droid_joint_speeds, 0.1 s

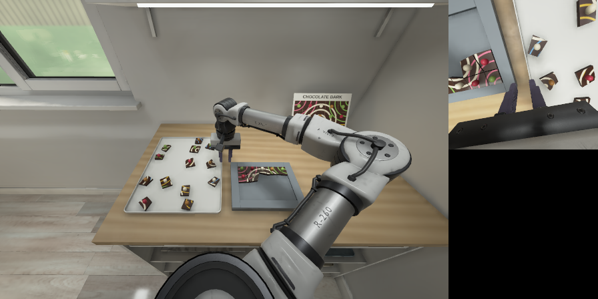R joints 67 108 -89 110 -72 84 51, 692 -79 81, -1 0 -100, 14 99 0, 25. Torso joints 596. Base. Head -8 42. Camera 253 -12 534, 74 -10 -67, -14 -99 0

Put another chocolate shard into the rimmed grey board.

[-0.46, -0.10, -0.11, -0.20, -0.17, -0.05, -0.39, 0.77, 0.000, 0.000, 0.000, 0.00, 0.00, 0.00]
